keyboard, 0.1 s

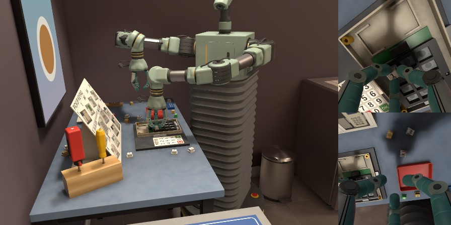R -166 397 1440, 0 100 0, 50 0 86, 31, tips 0 -23 147, 20 12 147, -20 12 146. L -79 540 1270, -5 100 -2, -13 1 99, 13, tips 0 13 146, 13 -8 146, -14 -8 146. Base. Camera 1446, -1 35 94, 100 4 0

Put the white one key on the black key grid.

L> x1 thumb 0 2 0 index 3 -1 1 middle -3 -1 1
